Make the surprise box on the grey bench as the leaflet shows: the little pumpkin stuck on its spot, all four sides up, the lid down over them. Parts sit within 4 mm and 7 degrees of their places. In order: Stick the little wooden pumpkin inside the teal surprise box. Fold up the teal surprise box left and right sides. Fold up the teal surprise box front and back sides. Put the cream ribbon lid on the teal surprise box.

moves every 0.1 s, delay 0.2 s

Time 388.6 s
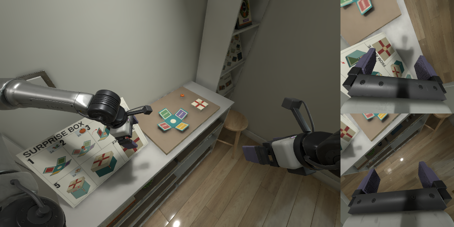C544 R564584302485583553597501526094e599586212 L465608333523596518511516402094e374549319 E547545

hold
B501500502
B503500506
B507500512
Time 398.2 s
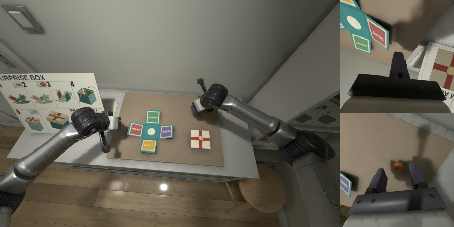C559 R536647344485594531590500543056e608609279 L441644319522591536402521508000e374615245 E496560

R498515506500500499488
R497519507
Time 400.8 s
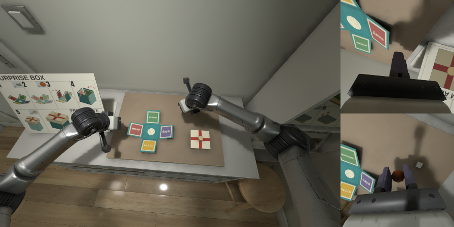C559 R514642337485594531590500543030e593611287 L441644319522591536402521508000e374615246 E496560

R445502474
R445503474
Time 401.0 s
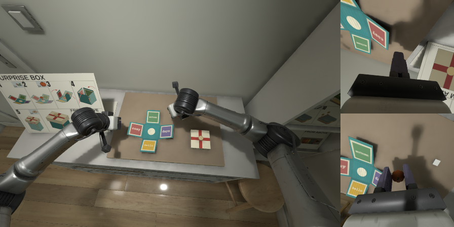C559 R499642330485594531590500543030e584613289 L441644319522591536402521508000e374615245 E496560

R448506475
R458515480
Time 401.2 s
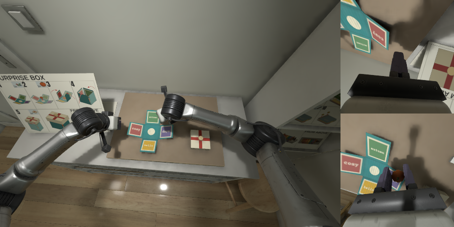C559 R487643325485594531590500543030e575614290 L441644319522591536402521508000e374615245 E496560

R470525485
R483527491
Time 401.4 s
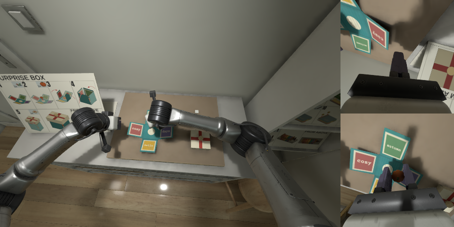C559 R481646322486594531590500543030e566616290 L441644319522591536402521508000e374615245 E496560

R492521495
R497511499
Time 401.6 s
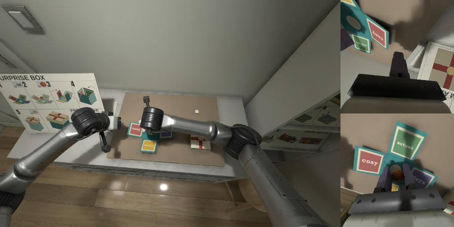C559 R476652319486594531590500543030e562619288 L441644319522591536402521508000e374615246 E496560

hold
hold
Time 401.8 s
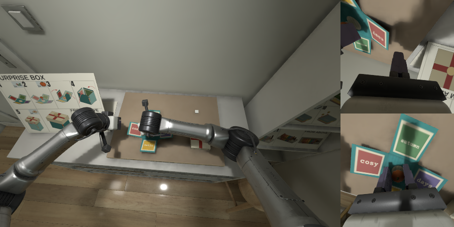C559 R476654319485594531590500543030e562620288 L441644319522591536402521508000e374615245 E496560

hold
R500503500500500500509
R500506500
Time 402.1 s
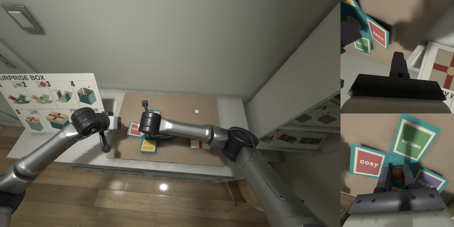C559 R476654319485594531590500544030e562620288 L441644319522591536402521508000e374615245 E496560

R500506500
R500504500
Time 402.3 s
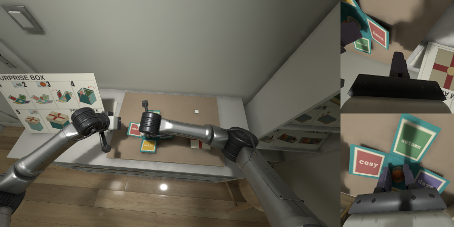C559 R475656319485594531590500544030e562621287 L441644319522591536402521508000e374615245 E496560

R500503500
R500503500500500500509
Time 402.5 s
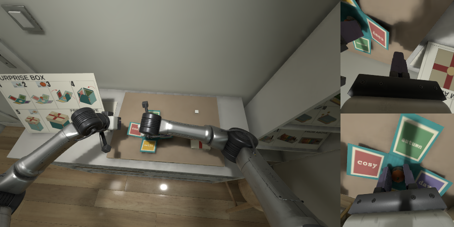C559 R476657319485594531590500544031e562621287 L441644319522591536402521508000e374615245 E496560

hold
hold
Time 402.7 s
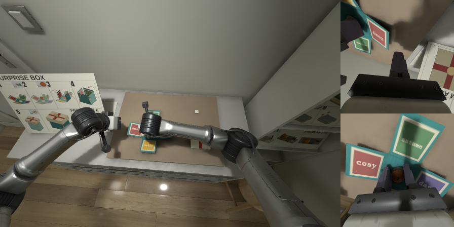C559 R476657319485594531590500544031e562621287 L441644319522591536402521508000e374615245 E496560

R500500500500500500509
R500499500
R500498500
R500497500
hold
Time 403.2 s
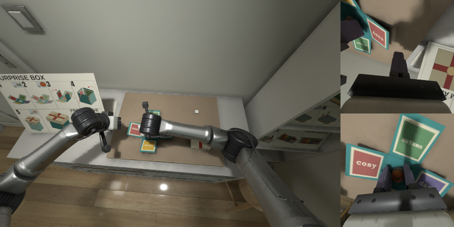C559 R476657319485594531590500544031e562621287 L441644319522591536402521508000e374615245 E496560

hold
hold
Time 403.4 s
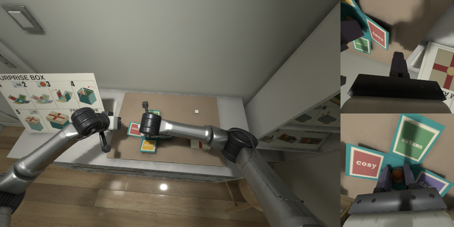C559 R476656319485594531590500544031e562621287 L441644319522591536402521508000e374615245 E496560

R500501500500500500490
R500502500500500500513
R500502500
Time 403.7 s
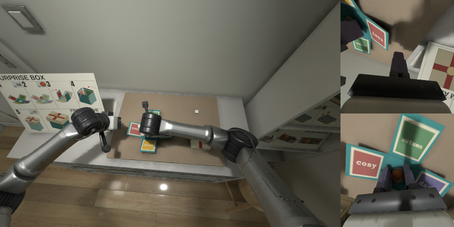C559 R476657319485594531590500544031e562621287 L441644319522591536402521508000e374615245 E496560

hold
hold
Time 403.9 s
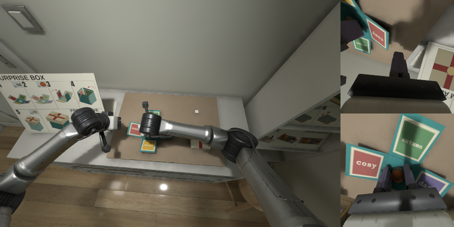C559 R476657319485594531590500544030e562621287 L441644319522591536402521508000e374615245 E496560

hold
hold
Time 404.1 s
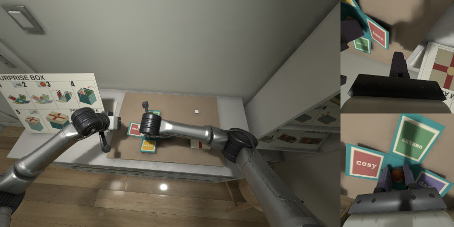C559 R476657319485594531590500544042e562621287 L441644319522591536402521508000e374615245 E496560

R500499500
R501492500
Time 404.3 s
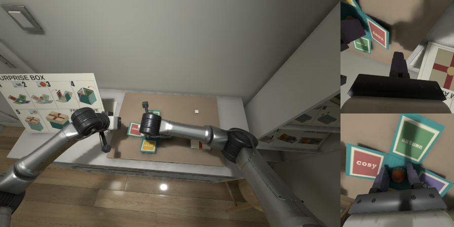C559 R476657319485594531590500544044e562621287 L441644319522591536402521508000e374615245 E496560

R505482500500501501494
R517473499500505504500 L501501501
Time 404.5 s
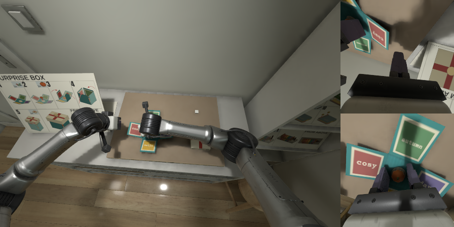C559 R476656319485594531590500544044e562621287 L441644319522591536402521508000e374615245 E496560

R530471496500511507477 L502502501
R546482494499518512500 L503503500
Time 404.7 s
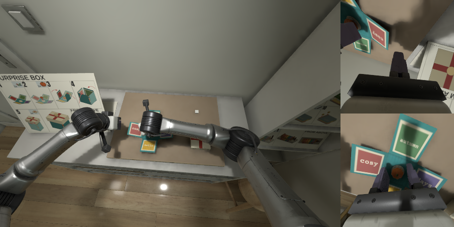C559 R478650319484593532591502541044e565619288 L441644319522591536402521508000e374615245 E496560

R554497493498523517469 L503503500
R558504493498525518500 L502503500
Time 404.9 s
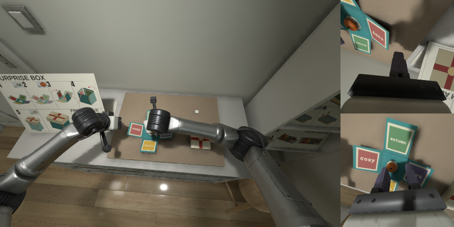C559 R490645317478591534596513525025e575621286 L442645320522591536402521508000e374615246 E496560

R554505493498524517479 L502503501
R540504495498518514500
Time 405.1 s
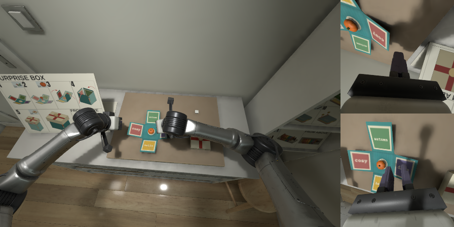C559 R500646316474589537597523511012e588625279 L442646320522591536402521508000e375616246 E496560

R525503497498511509500
R512501499499505504500 L499500500
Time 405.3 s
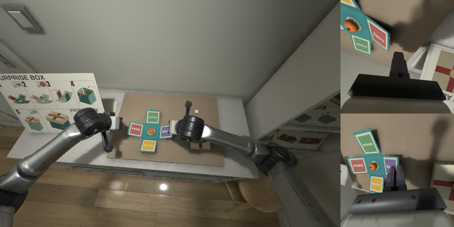C559 R509647315470587539594534497000e598628272 L442646320522591536402521508000e375616246 E496560

hold
hold
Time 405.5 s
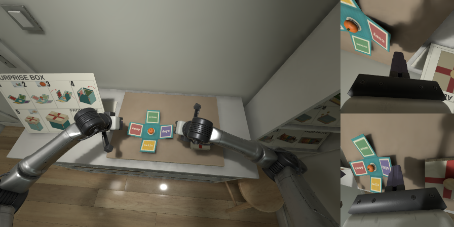C559 R512647314469586540592537493000e601628269 L442646320522591536402521508000e375616246 E496560

R499500500500500500500
R499501500 L501501501
R496507503 L503508503e505507500
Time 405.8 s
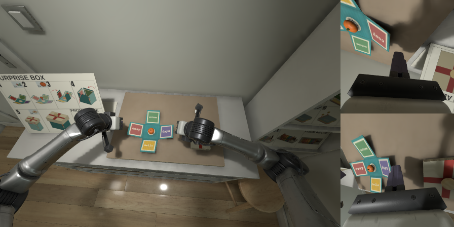C559 R512647314469586540592537493000e601628269 L442646320522591536402521508000e375616246 E496560

R493515507 L505515506
R491521510 L508522508
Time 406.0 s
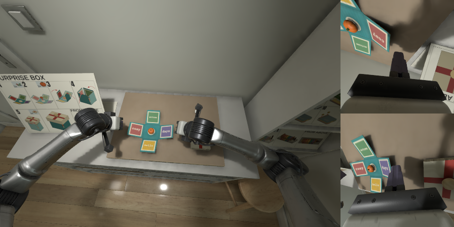C559 R512648315468586540592537493000e600629269 L443647320522591536402521508000e376617246 E496560

R489522510 L509523509
R489513507 L510514506
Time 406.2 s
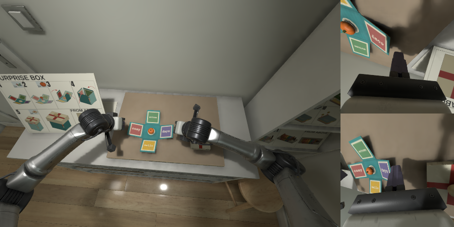C559 R510652317469586540593537493000e598630269 L444652322522591536402521508000e378619247 E496560

R489502503500500501500 L510502501500500498500
R489491501500500504500 L510491499500500495500
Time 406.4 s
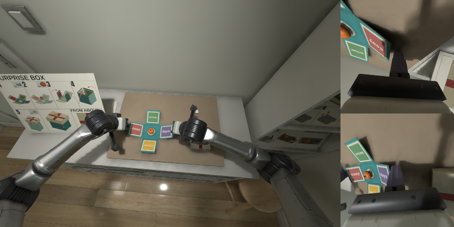C559 R507656319469586540593537492000e596632269 L447656323522591535402521508000e380621248 E496560

R489485501501500506500 L511485499500500493500
R485482501501500507500 L516482499499500490500
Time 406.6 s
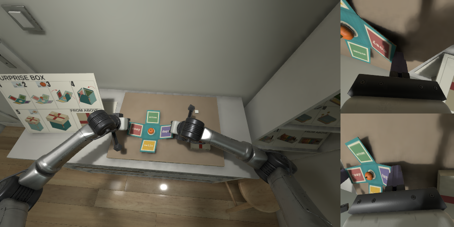C559 R504653319465585540591541493000e594632270 L449653323526590535404525507000e381621248 E496560

R481481501501500508500 L521482499499500488500
R477485501500500509500 L523485499499500488500
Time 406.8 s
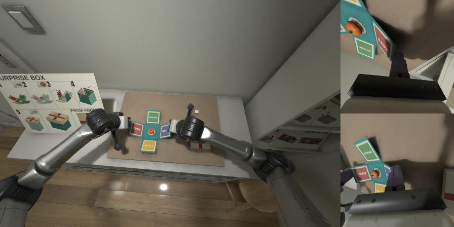C559 R502651319462583541590544493000e593632270 L452650323531588535405530507000e381621249 E496560

R477489502500500509500e488503503 L524490498499500488500
R477495502501500509500e488504501 L524495498499500488500
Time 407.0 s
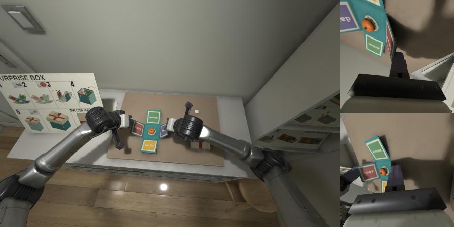C559 R497647319457580541586550493000e590633271 L457647323539586534408539507000e382622249 E496560

R479499502501500509500 L523499498500500488500
R481503501501500508500 L519502498500500489500
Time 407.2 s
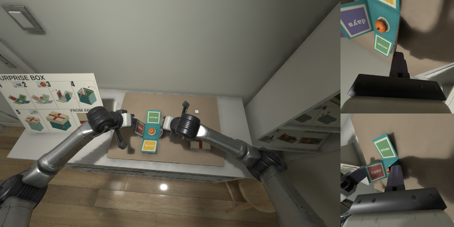C559 R492646320452577541583555493000e587633272 L462646322546582534412547507000e384624250 E496560

R484504500501500507500 L516505498499500490500
R487505500500500506500 L512505499499500492500
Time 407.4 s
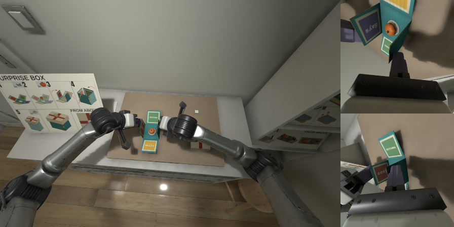C559 R488646320447574542580560494000e585635271 L466646322553578533416554507000e386626249 E496560

R492504501500500504500 L508504500500500495500
R500500500500500500500 L500500500501500500500e502503499
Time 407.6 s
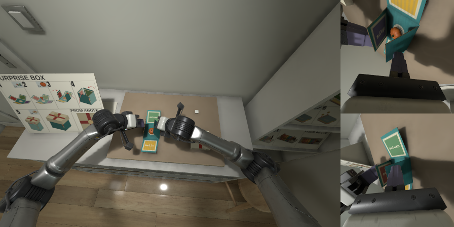C559 R485647320444571542577564494000e583637270 L469647322558575533420559506000e387628248 E496560

R508496499500500496500 L492496501501500505500
R517495499500500493500 L484494501500500509500
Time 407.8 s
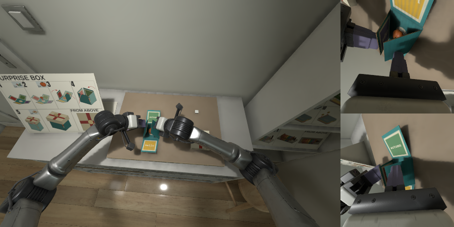C559 R485647320444572542577564494000e583637270 L469647322557575533419559506000e387629248 E496560

R523496499500500491500 L478495502500500513500
R525499499499500490500 L474500502501500514500
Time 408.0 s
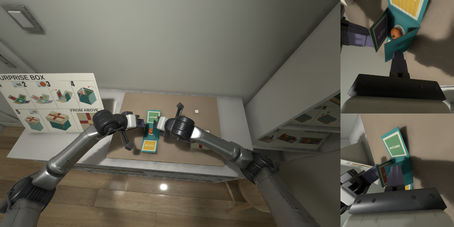C559 R488646320447574542579561494000e585636270 L466646322553578533417555507000e386627249 E496560

R526503499499499490500 L472503502501500513500
R530505501500494490500 L469505498499496508500
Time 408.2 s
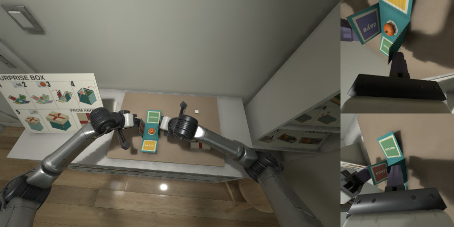C559 R493646320453578542583555493000e588634271 L461646322545582534411546507000e384624249 E496560

R531504507501488489500 L468504492496491502500
R521502518501480489500 L478502477492484496500
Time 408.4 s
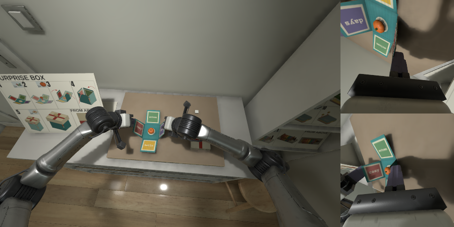C559 R501647320458582539588547499000e592631271 L452647322538586535408539503000e381622248 E496560

R508499528501473488500 L491499465490478492500
R500497533502470489500 L499498459489475490500e490508471
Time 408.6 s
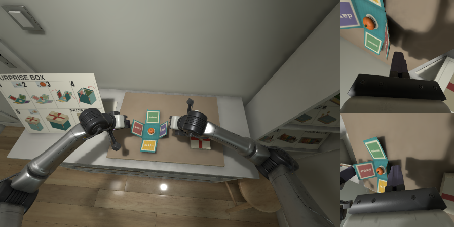C559 R505647325459585533591539514000e596627274 L448647316537586534410543488000e377621243 E496560

R496496533502469491500 L503498459488475489500
R492498529502469492500 L508498461488475489500
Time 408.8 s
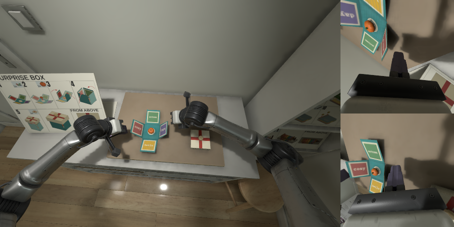C559 R505647332459588525588531535000e595621279 L448646307537586534418548468000e374622237 E496560

R487498527502468493500 L513498465489475489500
R481498524502468495500 L518500469488476490500
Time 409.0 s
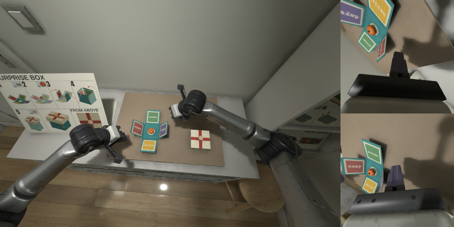C559 R504646337459589518582527550000e591616285 L450646301538586533427550454000e373624232 E496560

R477498521502468497500 L524501472488476489500
R472500517502468498500 L530501476488475489500
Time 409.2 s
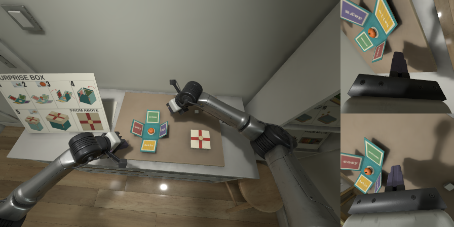C559 R498646343459591507565523572000e584612289 L455646292538586533444550434000e374627229 E496560

R468500514502468499500 L534502479488475490500
R466500512502469500500 L535502483489477490500
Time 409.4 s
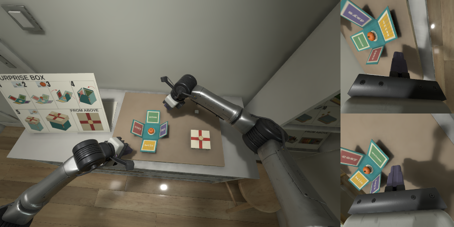C559 R494646346460591500551522583000e575608293 L459646289539586533457548424000e379632228 E496560

R467500511502471501500 L533502485490479491500e537530498
R475500507501478502500 L524502488492484493500
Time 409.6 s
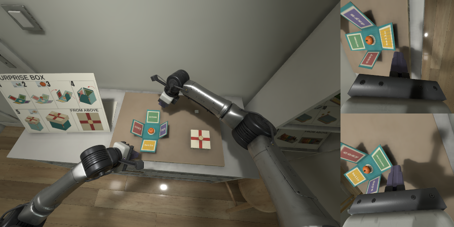C559 R487646349461592492531521593000e564605296 L467646285540586532475544414000e386639228 E496560

R484500504501486502500 L515501493495490496500
R493501503501494501500 L507500497
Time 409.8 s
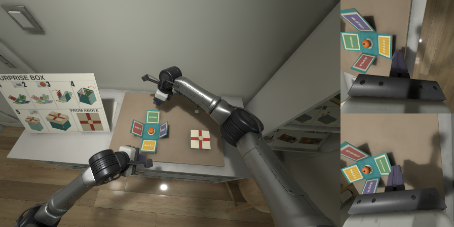C559 R480646350461591485511521597000e554602297 L473647282540586532490539408000e393644227 E496560

L503500499499499499500
R500500500500500500500
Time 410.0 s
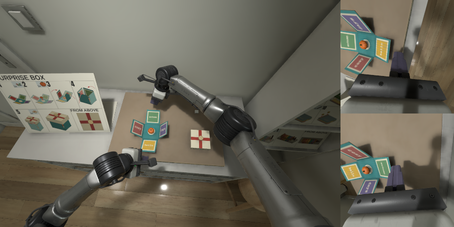C559 R479646351461591484508521597000e551601297 L474647281540586532493538408000e395645227 E496560

L500500500
R500502500 L500501501
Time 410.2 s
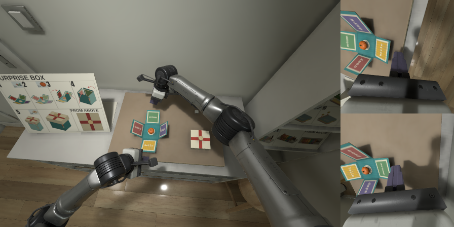C559 R479646351461591484508521597000e550601297 L474647281540586532493537407000e395646227 E496560

R497508499 L503507504
R493515496 L507514507
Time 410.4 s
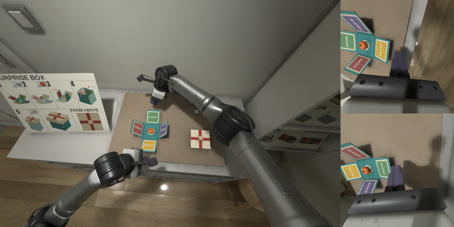C559 R479647351461591484508521597000e550601297 L474647282540586532493537408000e395646227 E496560

R490521493 L510520509
R490523493 L511522511
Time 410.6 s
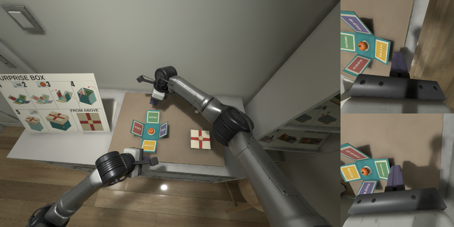C559 R477649350461591484508521597000e549602296 L476650283540586532493537408000e397646227 E496560

R493515491 L508514511
R497503490499500500500 L503502511502500500500
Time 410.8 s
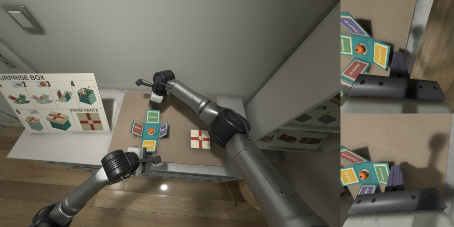C559 R475654349461591483508521597000e547604295 L478655285540586531493537407000e399648227 E496560

R500491490497499500500 L501491511504500500500
R500485489494499500500 L500484512506499500500
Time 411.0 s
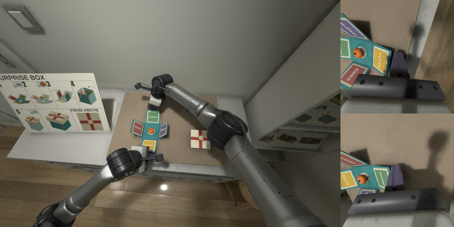C559 R475655346461590483508522597000e548606295 L479655288540585533493539408000e400648228 E496560

R499482484492500501500 L501482516508499500500
R499482480490500501500 L501482519509500499500
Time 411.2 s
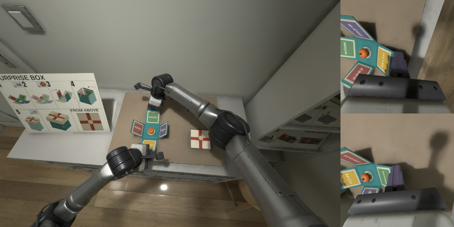C559 R474652344461590479507525597000e549605295 L479652290540584536493542409000e400647230 E496560

R499485477490500501500 L502485522510501499500e504499509
R498489476490500501500 L501489523510500499500
